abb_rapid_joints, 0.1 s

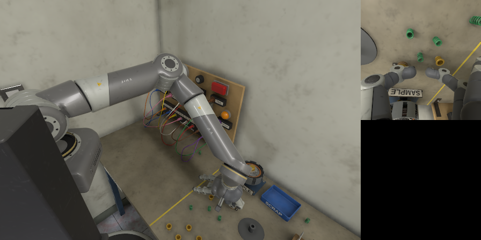R joints 52 82 -52 97 -63 -74 -2, 108 -545 38, 24 -4 -97, 60 79 12, 18, tips 0 -22 158, 30 119 162, 0 19 160, -30 125 157. Torso joints 935. Base. Camera -367 -329 798, 82 -6 -58, -7 -100 0
MoveAbsJ [52.1,82.4,-52.1,96.9,-62.8,-73.6,-2.3], vmax, fine, tool0;
g_MoveTo 17.7;
Set_thumb [0.0,-21.6,158.0];
Set_index [30.3,119.3,161.7];
Set_middle [0.0,19.4,160.3];
Set_ring [-30.3,124.6,156.9];
Set_torso [935.2];
Set_base [0.0,0.0,0.0];

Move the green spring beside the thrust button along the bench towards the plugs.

MoveAbsJ [52.9,83.0,-51.7,98.3,-61.6,-73.6,-4.8], vmax, fine, tool0;
Set_thumb [0.0,-21.6,158.1];
Set_index [30.3,122.6,158.4];
Set_middle [0.0,19.9,160.3];
Set_ring [-30.3,124.7,156.8];
Set_base [0.3,0.0,0.0];
